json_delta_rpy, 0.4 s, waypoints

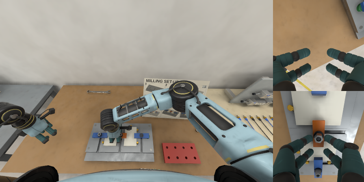R 283 117 84, 0 0 -100, -100 -1 0, 23, tips 19 -20 131, 19 20 131, -19 20 131, -19 -20 131. L 273 450 161, 0 1 -100, -58 -82 -1, 29, tips 19 23 109, 19 -23 109, -19 -23 109, -19 23 109. Base. Head 0 50. Camera 130 3 668, 65 0 -76, 0 -100 0

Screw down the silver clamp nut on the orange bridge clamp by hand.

{"right": {"position": {"x": -17.2, "y": -10.8, "z": 0.0}, "rotation": {"roll": 0.0, "pitch": 0.2, "yaw": 66.0}, "index": {"index_x": 0.0, "index_y": 0.1, "index_z": -0.1}, "middle": {"middle_x": 0.0, "middle_y": -0.6, "middle_z": -0.6}, "ring": {"ring_x": 0.0, "ring_y": 0.4, "ring_z": 0.0}}, "left": {"position": {"x": 0.0, "y": -0.1, "z": 0.0}, "thumb": {"thumb_x": 0.0, "thumb_y": 0.7, "thumb_z": -0.1}, "index": {"index_x": 0.0, "index_y": -0.6, "index_z": 0.1}, "middle": {"middle_x": 0.0, "middle_y": 0.2, "middle_z": 0.0}, "ring": {"ring_x": 0.0, "ring_y": 0.5, "ring_z": -0.5}}, "base": {"forward": 0.0, "left": 0.1, "turn_left": 0.0}}
